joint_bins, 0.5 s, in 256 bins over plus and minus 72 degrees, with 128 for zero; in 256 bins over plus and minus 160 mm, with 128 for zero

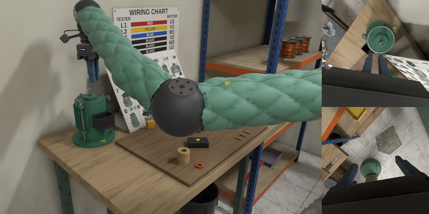R joints 86 53 -61 112 -82 115 -120, 685 -277 1133, 0 0 -100, 0 -100 0, 110. L joints 38 83 -16 76 79 -109 47, 602 926 1045, 0 0 -100, 87 -49 0, 17. Torso joints 585. Base. Camera -301 958 1296, 89 -27 -38, -29 -96 0

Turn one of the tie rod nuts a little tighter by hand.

128 128 128 128 128 128 128 255 121 125 133 133 127 130 200 39 129 128 128 128
